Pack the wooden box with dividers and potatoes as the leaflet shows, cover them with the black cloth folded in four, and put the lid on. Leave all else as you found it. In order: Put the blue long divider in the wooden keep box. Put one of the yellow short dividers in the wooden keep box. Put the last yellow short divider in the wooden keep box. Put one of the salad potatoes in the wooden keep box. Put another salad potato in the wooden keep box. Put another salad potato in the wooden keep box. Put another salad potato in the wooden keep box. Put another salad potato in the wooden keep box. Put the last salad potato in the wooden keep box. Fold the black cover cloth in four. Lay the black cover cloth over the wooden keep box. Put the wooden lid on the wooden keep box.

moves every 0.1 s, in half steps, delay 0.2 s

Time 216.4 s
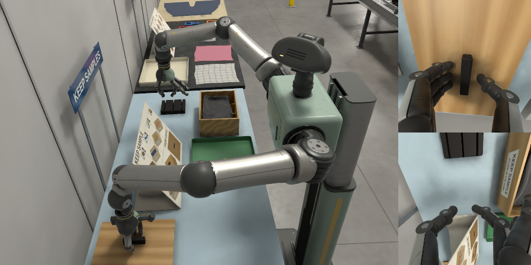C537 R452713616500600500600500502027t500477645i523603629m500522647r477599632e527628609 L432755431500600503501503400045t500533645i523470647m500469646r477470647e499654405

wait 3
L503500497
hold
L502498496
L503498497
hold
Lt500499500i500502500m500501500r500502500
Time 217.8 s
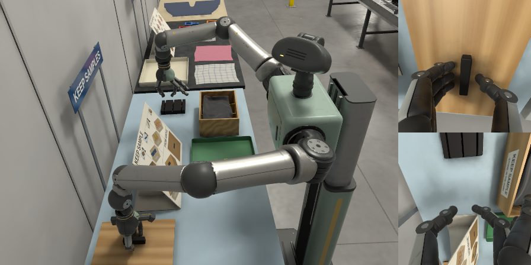C537 R453713616500600500600500502027t500477645i523603629m500522647r477599632e527628609 L432755431500600503501503400037t500529645i523475647m500474646r477474647e499654405

Lt500495500i500505500m500505500r500505500
Lt500495500i500505500m500505500r500505500
Lt500495500i500505500m500505500r500505500
Lt500495500i500505500m500505500r500505500
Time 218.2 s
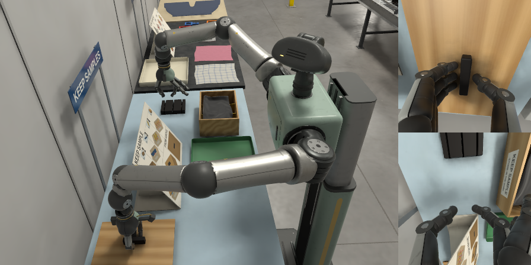C537 R453713616500600500600500502027t500477645i523603629m500522647r477599632e527628609 L432755431500600503501503400027t500524645i523480647m500479646r477480647e499654405

Lt500495500i500505500m500505500r500505500
Lt500495500i500505500m500505500r500505500
Lt500495500i500501500m500505500r500505500
Lt500495498i500503499m500502499r500503499
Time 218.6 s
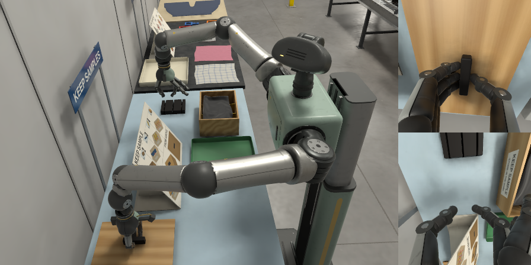C537 R453713616500600500600500502027t500477645i523603629m500522647r477599632e527628609 L432755431500600503501503400016t500519645i523485647m500484647r477485647e499654405

Lt500484493i500509496m500508497r500508496
Lt500474486i500515494m500513494r500514494
Lt500471484i500517493m500516493r500516493
Li500517493m500516493r500517493
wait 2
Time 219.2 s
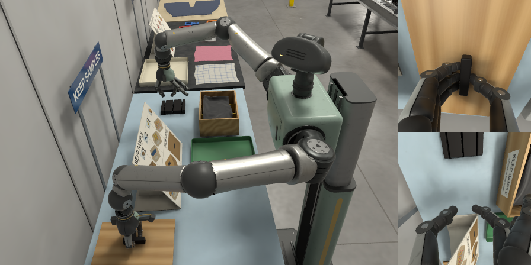C537 R452713616500600500600500502027t500477645i523603629m500522647r477599632e527628609 L432755431500600503501503400012t500516644i523486646m500486646r477487646e499654405

L503476497
L503450497
L503422500
L503402500
L506392500
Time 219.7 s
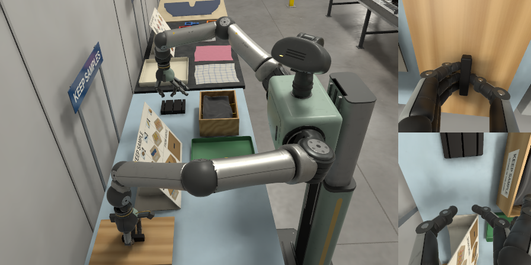C537 R452713616500600500600500502027t500477645i523603629m500522647r477599632e527628609 L432748430500600503501503400012t500516644i523486646m500486646r477487646e500651404

L514392498
L542412490502506499500e529446478
L572434480500512500500e544450447
L593454473500516500500e554464427
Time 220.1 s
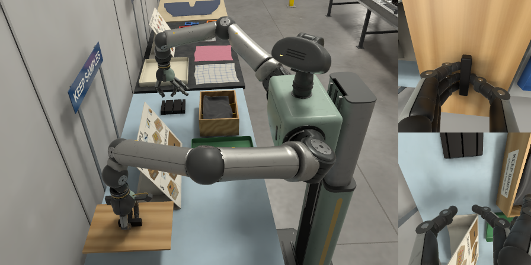C537 R452713616500600500600500502027t500477645i523603629m500522647r477599632e527628610 L434726430499600503500503400012t500516644i523486646m500486646r477487646e503640403

L601466471500516500500e557476425
L603472472502516499500e560474432
L601474476502516499500e564470442
L603474482499518498500e564480448
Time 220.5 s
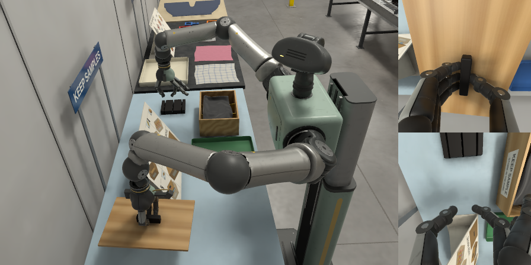C537 R453712616500600500600500502027t500477645i523603629m500522647r477599632e527628609 L454717425499600503489503401012t500516644i523486646m500486646r477487646e516631387

L606474491499518498500e560490451
L603474512500518497500e548492464
L597476536502518499500e536478487
L585480559499518498500e519466510
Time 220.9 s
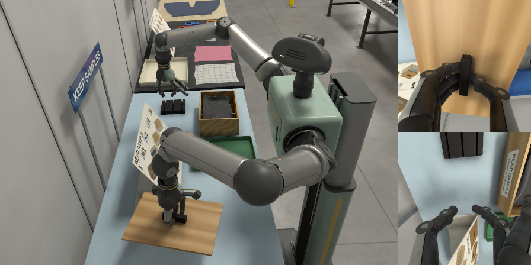C537 R453713616500600500600500502027t500477645i523603629m500522647r477599632e527628609 L476712422500600503476503403012t500516644i523486646m500486646r477487646e531627374

L575482578499518498500e501464526
L567484587500518497500e486470533
L560488588502518499500e479474540
L555496592502518499500e468476551
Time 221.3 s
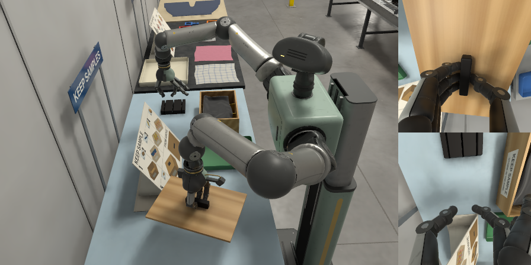C537 R453713616500600500600500502027t500477645i523603629m500522647r477599632e527628609 L494708436501600503463503407012t500516644i523486646m500486646r477487646e537621374

L547502597502516499500e451486560
L532512602502516499500e438492575
L520520604502518499500e437494586
L513524605502518499500e440496596
